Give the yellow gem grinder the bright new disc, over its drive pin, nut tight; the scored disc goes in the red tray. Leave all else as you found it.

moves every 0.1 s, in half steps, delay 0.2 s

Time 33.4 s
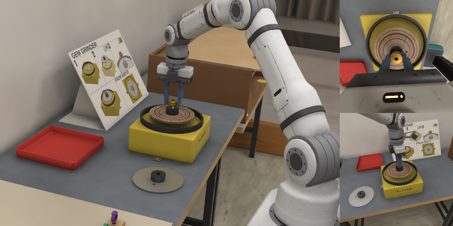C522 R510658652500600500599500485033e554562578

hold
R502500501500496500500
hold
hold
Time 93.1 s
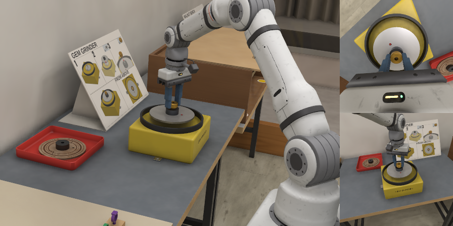C522 R510660652500600500422500438032e553563579

R500500500500606500500
R500500500500606500500
R500500500500606500500
R500500500500606500500
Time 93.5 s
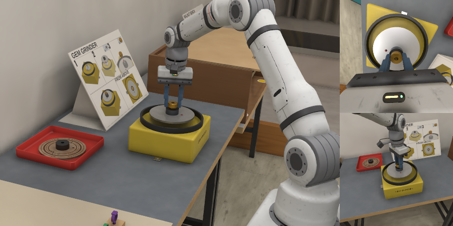C522 R510660652500600500400500508032e553563579

R500500500500606500500
R500500500500600500500
R500500500500586500500
R500500500500578500500
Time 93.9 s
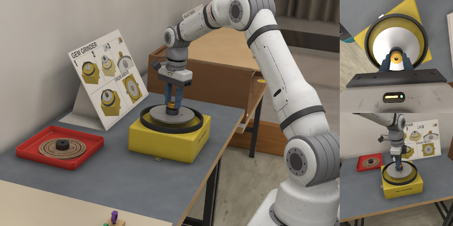C522 R510660652500600500434500575032e553563579

R500500500500576500500
R500500500500576500500
R502500501500576500500
R502500501500562500500
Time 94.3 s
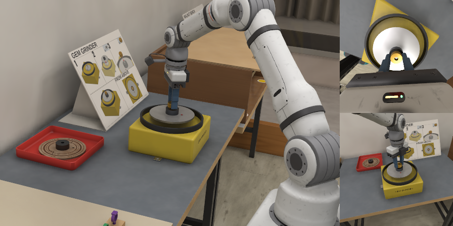C522 R510660652500600500484500599034e553563579

hold
R500500500500510500500
hold
hold
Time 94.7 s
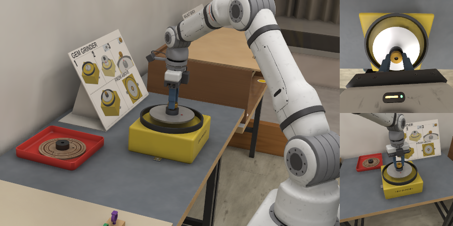C522 R511660652500600500523500597033e554563578

R500500500500504500528
hold
hold
hold
hold
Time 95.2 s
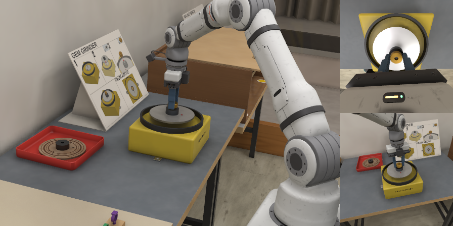C522 R510660652500600500524500597040e554563578

hold
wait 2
R500486500
R500464500
R501442496502500501520
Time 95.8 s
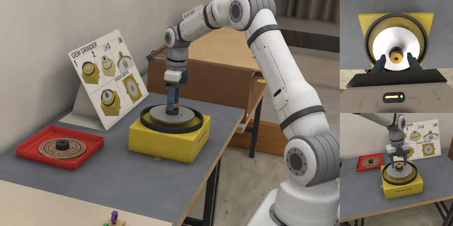C522 R511660652500600500525500597060e554562578

R506430489505504504500
R514428475512510508500
R526434456519518514500
R534442439524524522500
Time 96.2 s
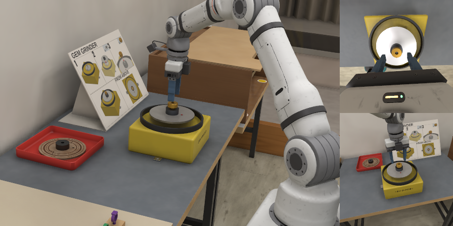C522 R511648650498600503527498596067e558555571

R537448430526528529500
R538452426525528535500
R540454427522528538500
R537454428517526539500
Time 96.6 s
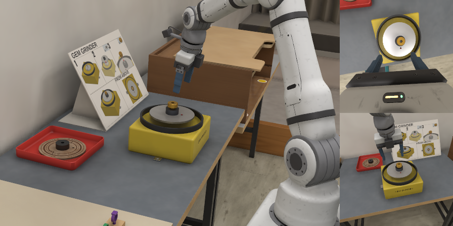C522 R517638640485597519542489590080e568542555

R535454429513522540500
R530460438509518537500
R523470455506514529500
R513482473502508520500
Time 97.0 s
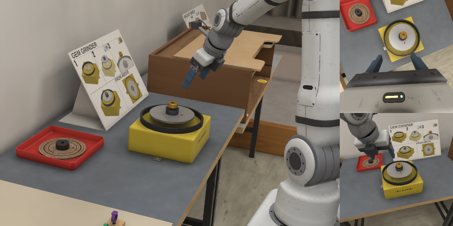C522 R525628625464586536561492579080e582533530

hold
hold
R500502500500500500500
R500500500
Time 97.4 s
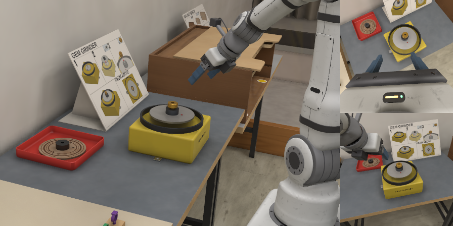C522 R528623618454579541567500574080e588531519

hold
hold
hold
hold
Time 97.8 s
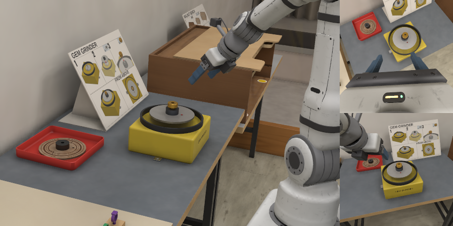C522 R528623618454579542567500574080e588531519

hold
hold
hold
hold
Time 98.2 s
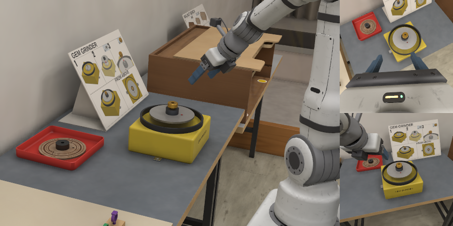C522 R528624618454579541567500574080e588531519

hold
hold
hold
hold
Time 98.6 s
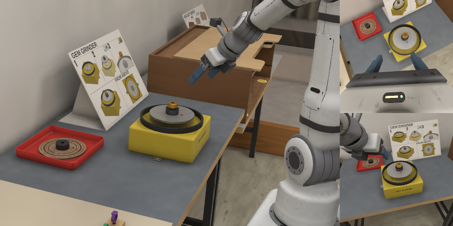C522 R528624618454579541567500574080e588531519

done
